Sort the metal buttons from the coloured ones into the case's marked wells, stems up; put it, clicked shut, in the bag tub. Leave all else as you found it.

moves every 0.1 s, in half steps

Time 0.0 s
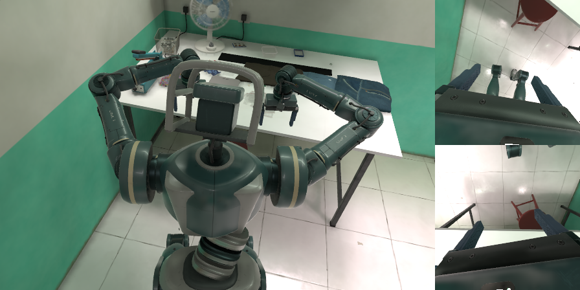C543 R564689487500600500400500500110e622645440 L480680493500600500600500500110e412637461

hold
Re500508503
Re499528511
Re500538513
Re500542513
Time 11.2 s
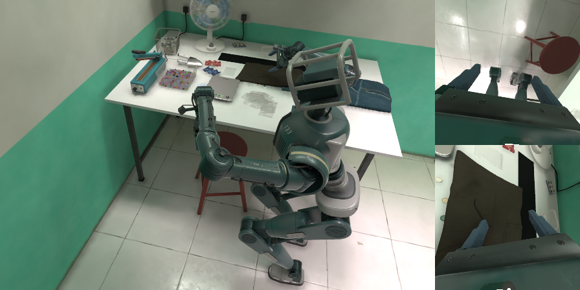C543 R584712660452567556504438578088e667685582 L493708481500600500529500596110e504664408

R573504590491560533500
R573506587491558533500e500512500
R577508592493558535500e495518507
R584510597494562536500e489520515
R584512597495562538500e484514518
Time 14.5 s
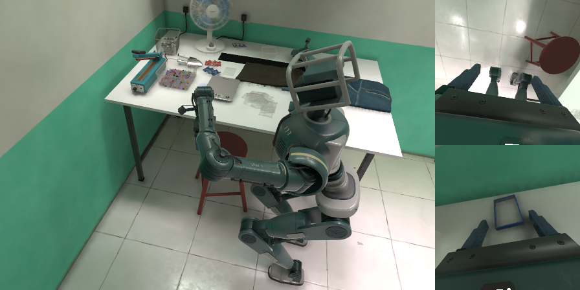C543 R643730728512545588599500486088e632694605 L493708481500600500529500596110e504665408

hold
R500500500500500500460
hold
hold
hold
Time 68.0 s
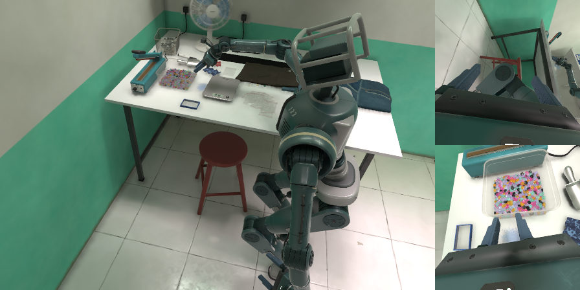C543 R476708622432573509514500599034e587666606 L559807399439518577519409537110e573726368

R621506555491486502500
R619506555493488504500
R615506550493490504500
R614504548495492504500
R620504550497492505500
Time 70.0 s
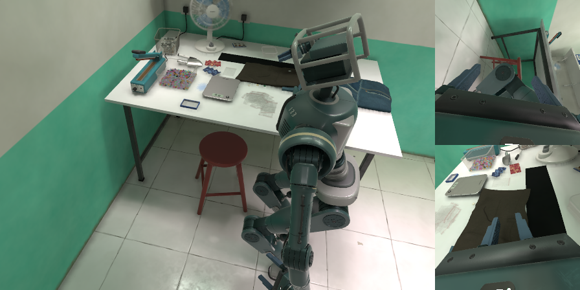C543 R596711669414550501502500600034e653675594 L559807399439518577519409537110e572726368

hold
hold
hold
hold
B502502499
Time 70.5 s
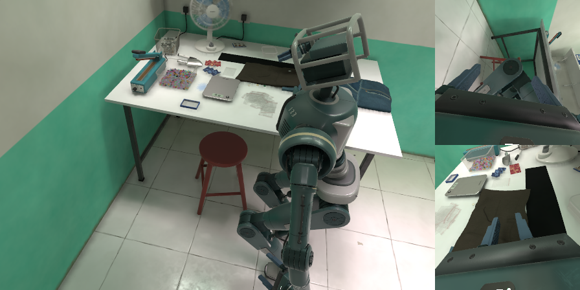C543 R596711669414550502502500600034e653675594 L559807399439518577519409537110e572726368

B506504498
B511508496
B515511494
B520514492
B524517491
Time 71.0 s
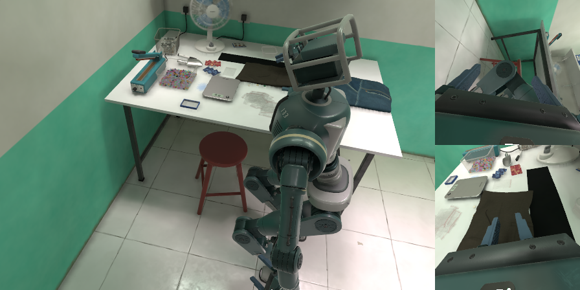C543 R591711666414550503504500600034e648675591 L549807396440518578520409536110e563726366

B528520490
B531523488
B535525486
B538528485
B541530484
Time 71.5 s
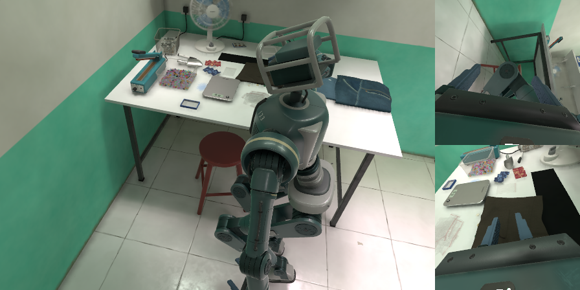C543 R579711659414550508509500600034e633675582 L524807392444518581522409535110e538726361

B544532483
B547533482
B550535481
B551536480
B552537480
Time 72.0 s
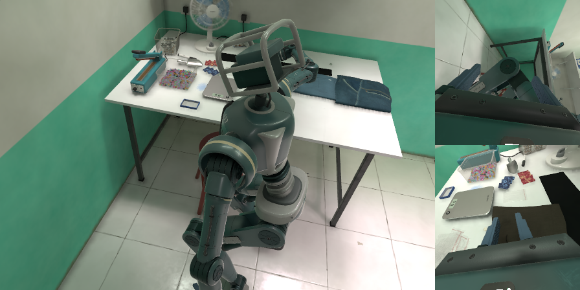C543 R564711652415550513515500599034e610675570 L492807388450518584524409534110e500726356

B553538480
B554539479
B555539479
B554538479
B554538479
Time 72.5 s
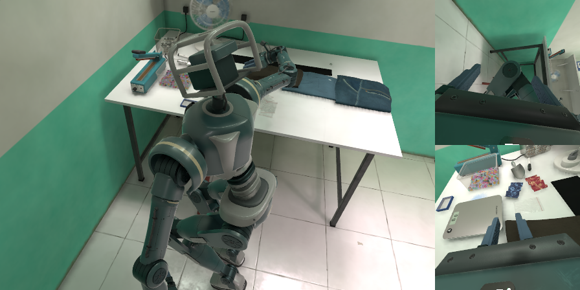C543 R542711642416550520524500597034e584675558 L447807386457518588527409532110e458726354

B554538479
B552537480
B550536481
B548535481
B547534481
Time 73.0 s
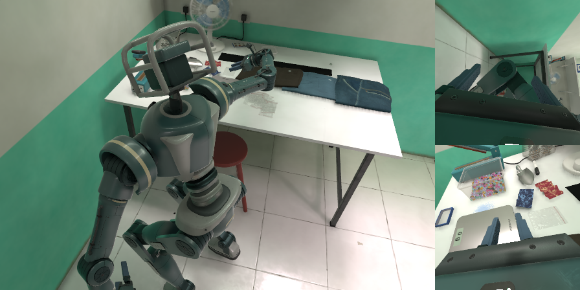C543 R522711636418550527531500595034e558675548 L409807387464518591529409530110e416726354

B544531483
B541529484
B539528485
B535526486
B531523488
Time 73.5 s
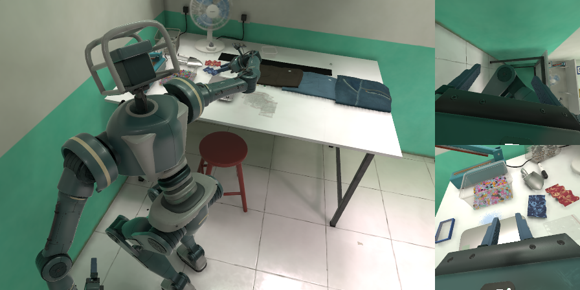C543 R507711632419550531536500593034e537675542 L380807390469518593530409528110e384726357

B527519490
B524517491
B520514493
B515511494
B510508496
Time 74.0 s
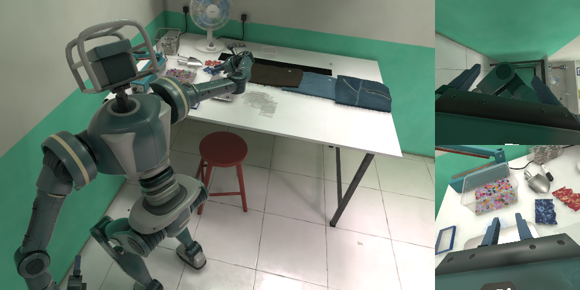C543 R499711631420550534539500592034e525675540 L365807392472518594531409527110e367726359

B506505497
B504501499
B508496500
B517490500
B528483499
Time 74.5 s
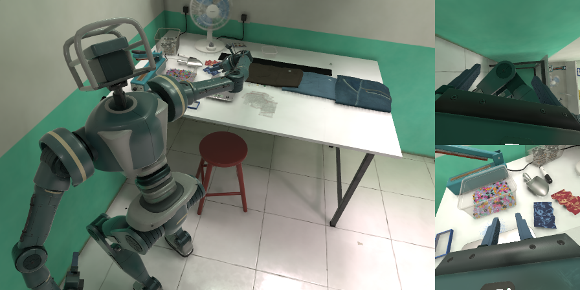C543 R497711635420550534539500592034e522675543 L362807398472518594531409527110e363726363

B538478499
B546474498
B553470498
B555468498
B556468499
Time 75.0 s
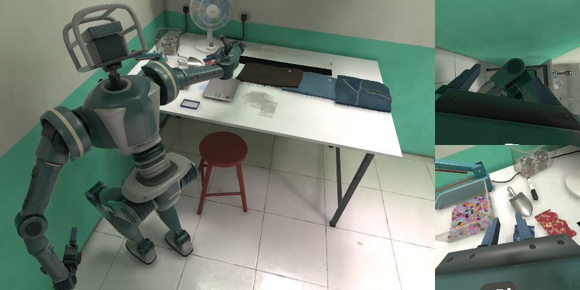C543 R487711663421550534540500592034e512675569 L350807427473518594532409527110e352726390

B555468499
B552470498
B546474498
B540478499
B531482500
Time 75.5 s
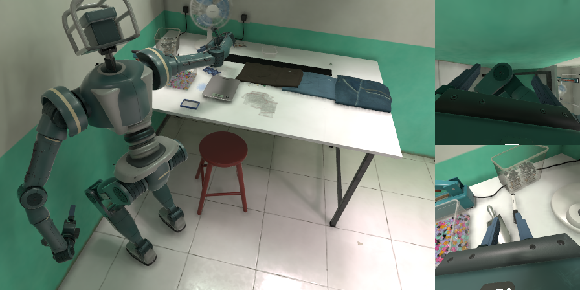C543 R477712690421550534540500592034e501675597 L339807454473518595532409527110e340726419

B520488499
B509495499
hold
hold
hold
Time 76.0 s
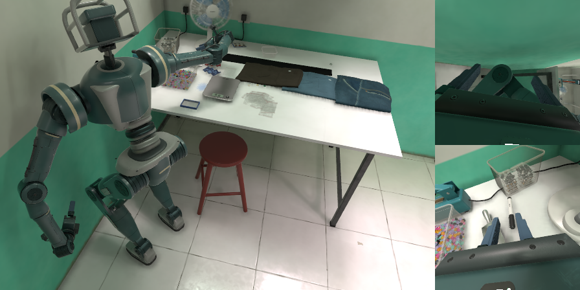C543 R476711694421550535540500592034e499675603 L338807458473518595532409527110e338726425

hold
hold
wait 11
B501498500
B505493500
B509488500
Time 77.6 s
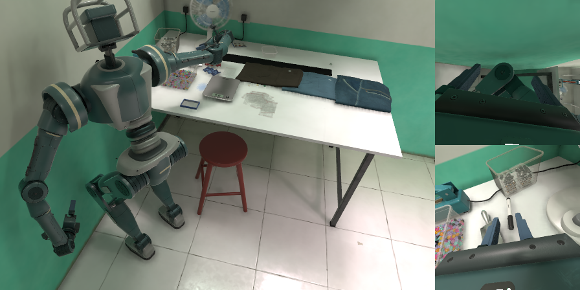C543 R476711696421550535540500592034e500675604 L338807460473518595532409526110e338726426

B510488500
B506493500
hold
hold
hold
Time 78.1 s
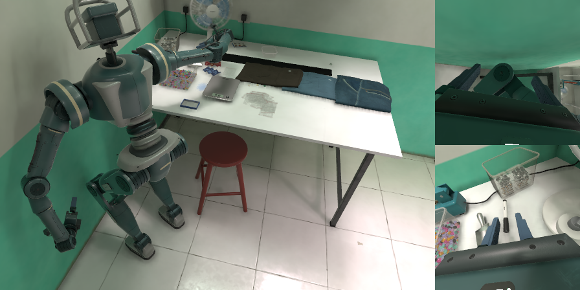C543 R476711699421550535540500592034e500675608 L338807464473518595532409527110e338726431

hold
hold
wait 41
R482538494499504498500
R464574491499508498500
R462582492
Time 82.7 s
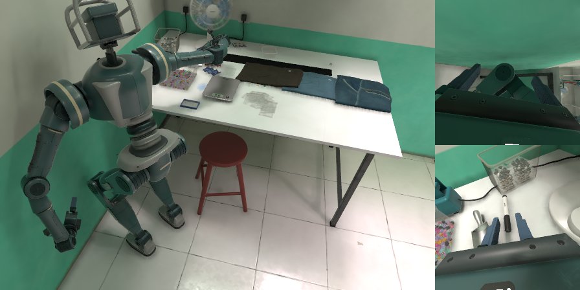C543 R471721698422551537543500590034e501677606 L338807463473518595532409527110e338726430

R471568496499504498500
R482552500
R491534502500502500500
R496518501
hold
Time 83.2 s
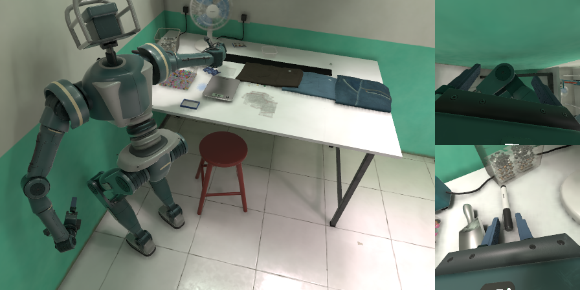C543 R467732698423551538545500589034e500681606 L338807463473518595532409527110e338726430

hold
R503500500502500499466
hold
R500498500500500500500
hold
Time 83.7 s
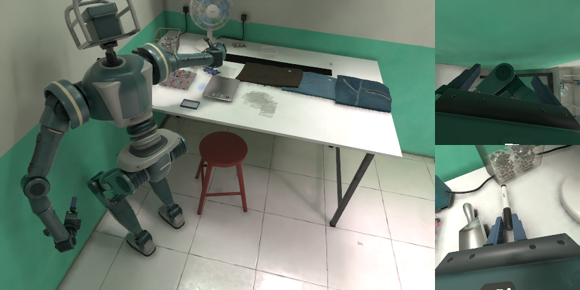C543 R467732698423551538545500590020e500681606 L338807463473518595532409527110e338726430

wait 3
R503486500
R507472499
R510454497
R515436496
R518422493
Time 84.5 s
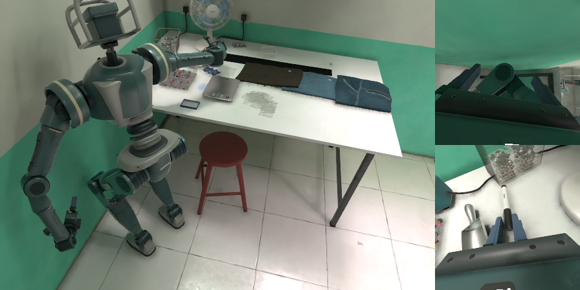C543 R468729698424554536544501590020e501678605 L338807464473519594532409527110e338726430

R519420492
R514470491
hold
hold
hold
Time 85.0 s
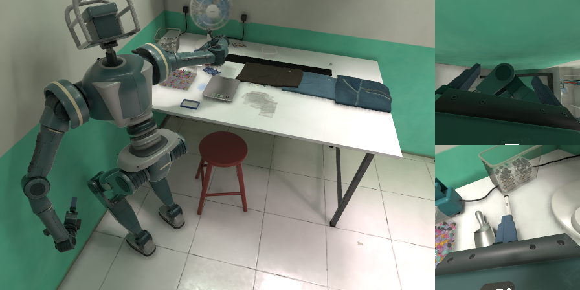C543 R471719696423551539545500589000e503676602 L338807464473518595532409526110e338726431

hold
hold
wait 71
R497504503500500500534
R494510502
R493512504
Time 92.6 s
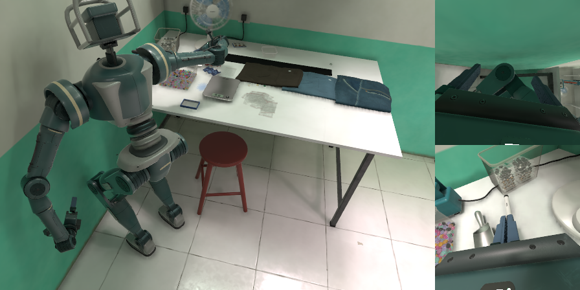C543 R470720697423551539545500589007e503676603 L338807463473518595532409527110e338726430

R493512504
R494514505
R494516505
R493520504
R493522504
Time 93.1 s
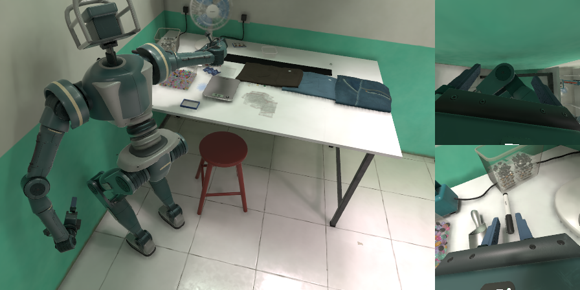C543 R468724698423551539545500589034e502678604 L338807463473518595532409527110e338726430

R491530505
R491536505
R493532504
R496522501
R500510500
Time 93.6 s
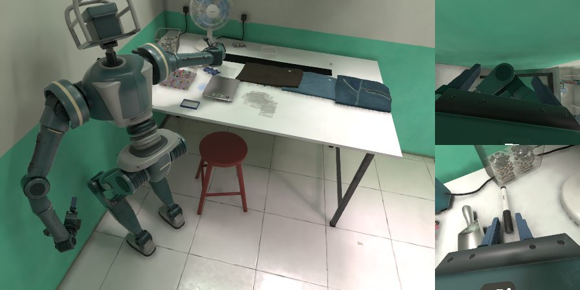C543 R466732699423551539545500589034e500680607 L338807463473518595532409527110e338726430

hold
hold
hold
hold
hold
hold
hold
hold
hold
hold
hold
hold
hold
hold
hold
hold
hold
hold
hold
hold
hold
hold
hold
R500502500
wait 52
R500506500
R500510500
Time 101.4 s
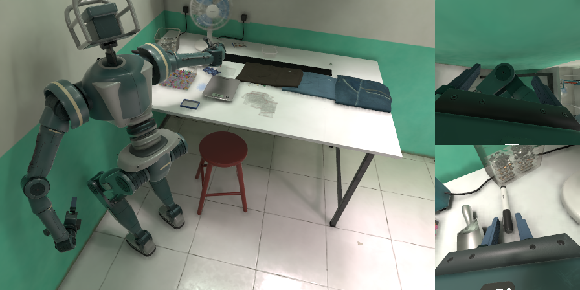C543 R466732699423551539545500589034e500681607 L338807463473518595532409526110e338726430

R500512500
hold
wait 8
R498508501
R497504503499500496466
hold
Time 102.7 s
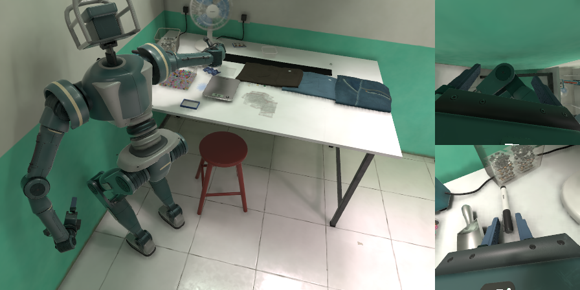C543 R466732699423551539545500589031e500681607 L338807463473518595532409526110e338726430

hold
hold
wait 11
R498500504
R498496504
R498494504
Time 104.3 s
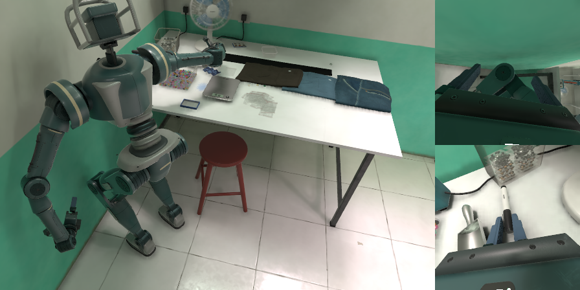C543 R466732698423551538545500589020e500680606 L338807464473518595532409527110e338726430

R498490504500500500500
hold
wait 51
R498494501
R498498501500500500514
R500500500
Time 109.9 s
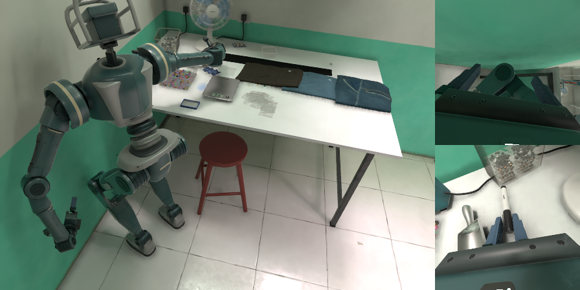C543 R466732699423551539545500589027e500680607 L338807463473518595532409527110e338726430

hold
hold
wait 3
L500498500
R500492500e500494500 L500492500e500492500
R500478500e500480500 L500478500e501478502
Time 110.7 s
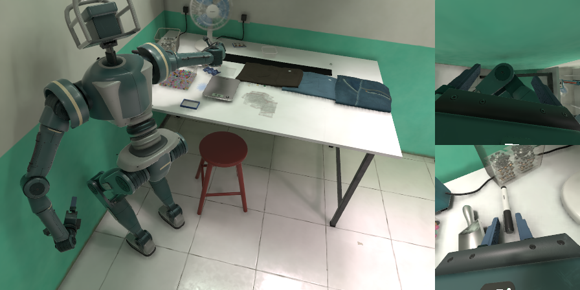C543 R466731698423552538545500589034e500680606 L338806464473518595532409527110e338725430

R498464501e500464500 L500464500e501464502
R498452501e502456499 L500454500e496454498
R500446500e503454497 L500448500e491448492
R499450498e503456497 L500450500e493450495
R499456498e502456499 L500454500e499454498
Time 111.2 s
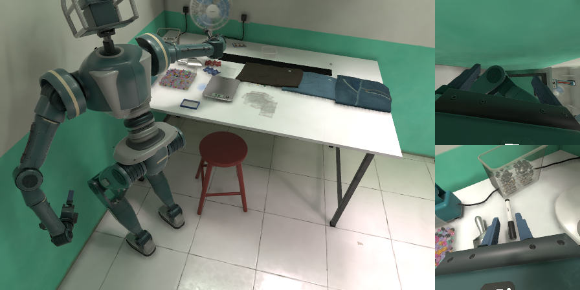C543 R466718698423551538545500589034e500669606 L338793463473518595532409527110e336713429

R500460500e500456500 L498458501e501458502
R501458502e500456500 L500458500e500458500
R500458500e500458500 L500458500e500460500
R500458500e500460500 L500460500e500460500
R500462500e500460500 L500462500e501462502
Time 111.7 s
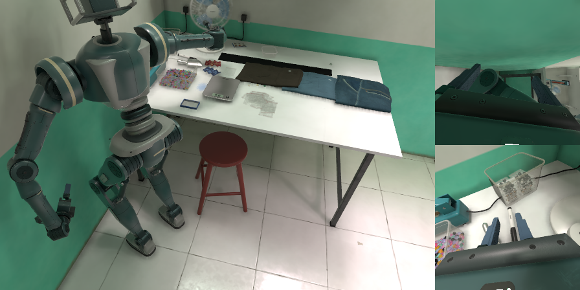C543 R466707699423551538545500589034e500657606 L338782464473518595532409527110e336701429

R500460500e500460500 L500460500e500460500
R500464500e498462501 L500462500e504464502
R500476500e497468503 L500476500e513474510
R500490500 L500490500
R500496500 L500496500
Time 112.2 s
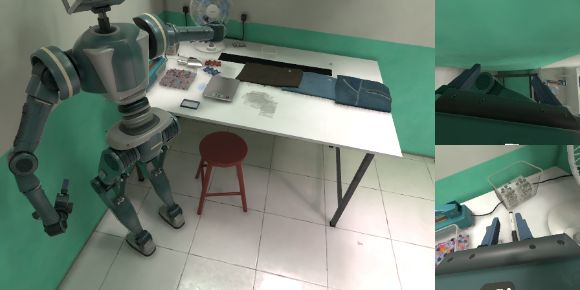C543 R466700698423551538545500589034e500649607 L338775464473518595532409527110e338694431

R500496500
R500494500 L500494500
R500494500e500492500 L500492500e501492502
R500492500e498490501 L500492500e503492503
R500490500e500490500 L500492500e503492503
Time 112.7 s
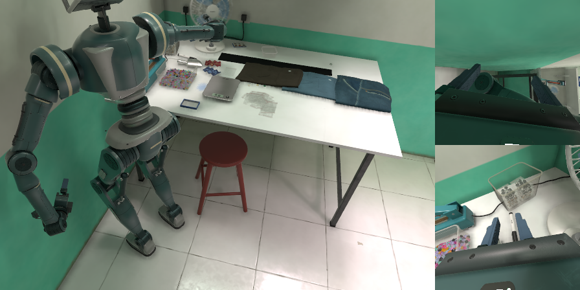C543 R466699698423551538545500589034e500647606 L338774463473518595532409527110e338693431

R500492500e500492500 L500492500e500492500
R500490500e500490500 L500490500e500490500
R500490500e500490500 L500490500e500490500
R500490500e500490500 L500490500e500490500
R500492500e500492500 L500492500e500492500
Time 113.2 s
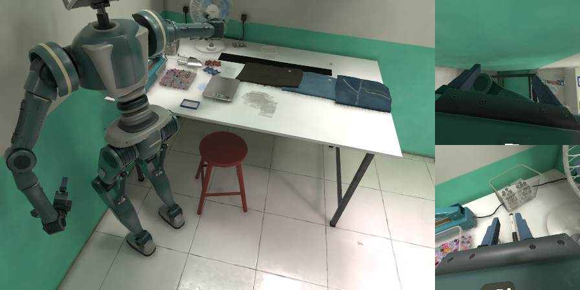C543 R466696698423551538545500589034e500645606 L338771463473518595532409527110e338690431

R500492500e500492500 L500492500e500492500
R500492500e500492500 L500492500e499492498
R500494500 L500494500e499494498
R498496501 L500496500e500496500
hold
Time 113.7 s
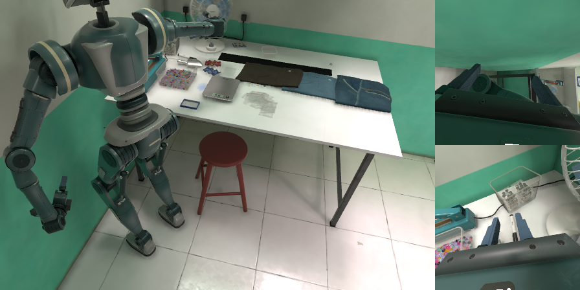C543 R466695699423551538545500589034e500643607 L338770463473518595532409527110e338689431

R500498500
hold
hold
hold
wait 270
R490502456506470492540
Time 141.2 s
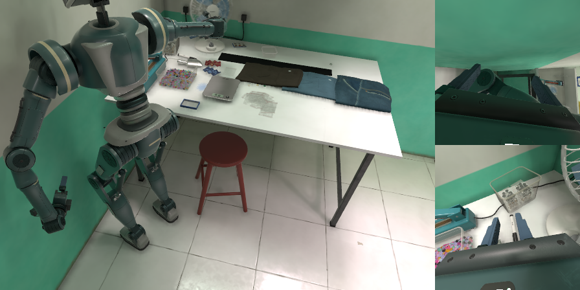C543 R466695699423551538545500589034e500643606 L338770463473518595532409527110e338688431

R482504413513442484540
R482504398514432483540
R483504402513432484540
R486506402513432484500
R489506402513430487500
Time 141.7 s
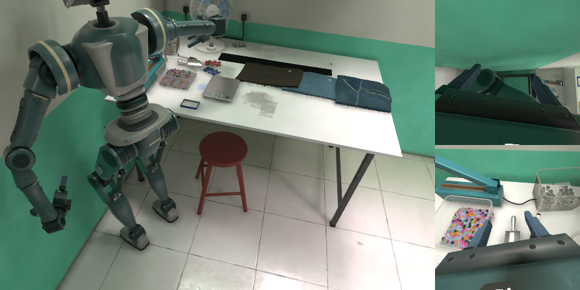C543 R462696674421561499488486598075e502640603 L338770464473518595532409527110e338688431

R490504404509430489500
R494506406508430488500e503490497
R497506406507428489500e504492492
R500506406506428492500
R503506407505428493500
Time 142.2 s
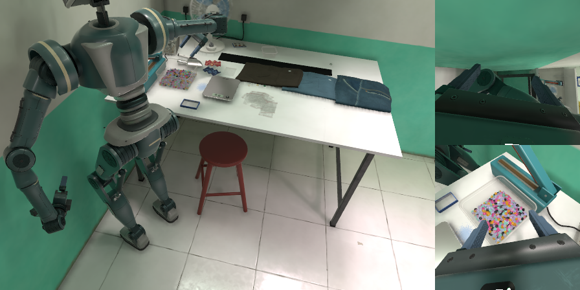C543 R460697649442569458430483569088e503637601 L338770464473518595532409527110e338688431

R506506404504430492500
R508506407501430492500
R510508409499430493500e504490492
R511510410498430494500e504492492
R515512409495430494500e503488495
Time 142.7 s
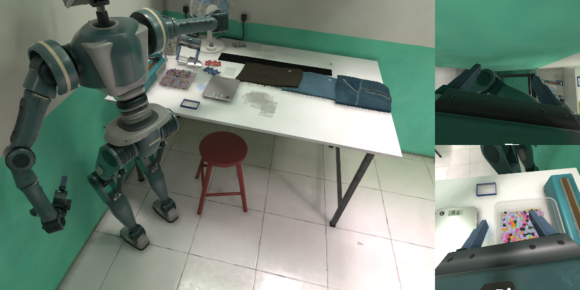C543 R462699626479573434402487517088e505633599 L338770463473518595532409527110e338688431

R516514411494430492500e497480505
R518516412491430489500e491470518
R518518415488430486500e481472537
R516520419486434483500e474484550
R515522425486434480500e463500565
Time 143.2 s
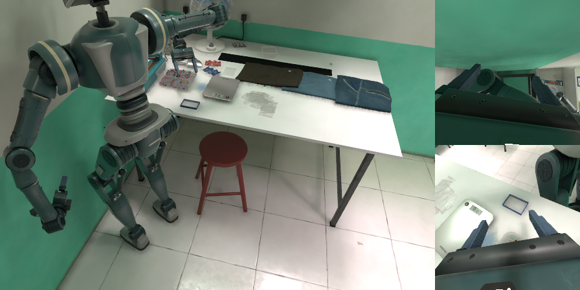C543 R467704600537565433414496449088e501627605 L338770463473518595532409527110e338688431

R516522432488432479500e444510583
R514520439488430479500e423526598
R509520445489432481500
R506520454494436487500
R499522462496442493500
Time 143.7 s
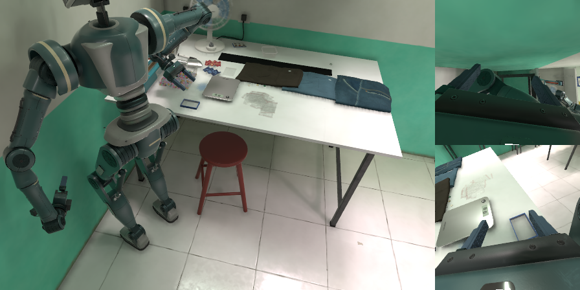C543 R471709584581548466461501408088e480637630 L338770464473518595532409527110e338688431

R482540469497466497500
R470558470
R475554479
R487536490
R495518497
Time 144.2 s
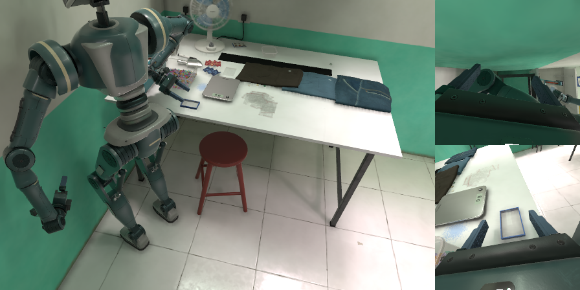C543 R466721578586547478475500403088e460653637 L338770464473518595532409527110e338688431

hold
hold
hold
hold
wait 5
R502526499
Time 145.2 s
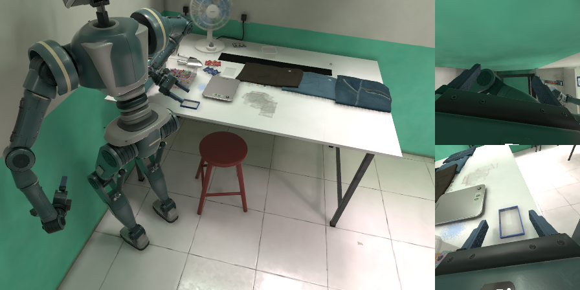C543 R466721578585547478475500403088e460653637 L338770463473518595532409527110e338688431

R502550499
R502550499
R500536500e479518500
R500518500
hold
